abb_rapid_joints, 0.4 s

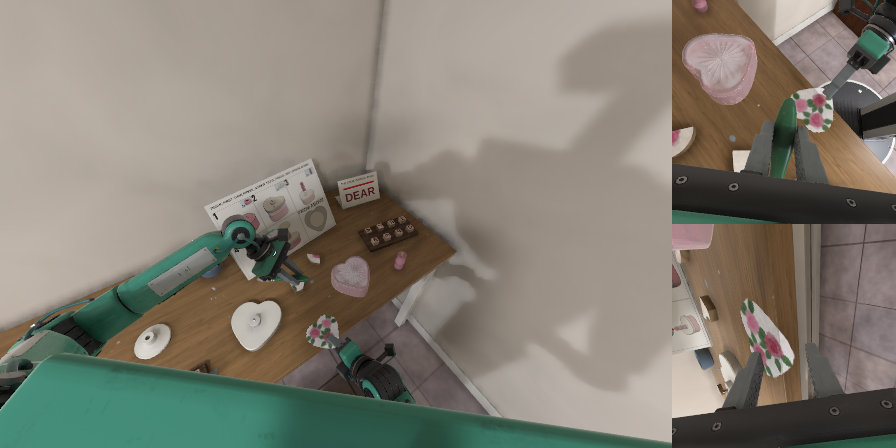R joints -21 12 -38 111 8 -38 -106, 337 38 11, 51 59 -63, -42 -48 -78, 44. L joints 24 47 -39 115 -99 76 -54, 456 164 180, -7 -61 -79, -99 13 -1, 21. Torso joints 810. Base. Camera 132 11 780, 67 8 -74, 12 -99 0
T_ROB_R: MoveAbsJ [-20.9,11.8,-37.8,111.5,8.4,-37.9,-105.8], vmax, fine, tool0;
T_ROB_R: g_MoveTo 43.7;
T_ROB_L: MoveAbsJ [23.5,47.1,-38.7,114.7,-98.7,76.1,-54.4], vmax, fine, tool0;
T_ROB_L: g_MoveTo 21.5;
Set_torso [810.2];
Set_base [0.0,0.0,0.0];

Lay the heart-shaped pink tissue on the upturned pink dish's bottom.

T_ROB_R: MoveAbsJ [-20.4,11.5,-37.9,111.1,8.3,-38.2,-105.7], vmax, fine, tool0;
T_ROB_L: g_MoveTo 0.0;
Set_base [0.2,0.0,0.0];
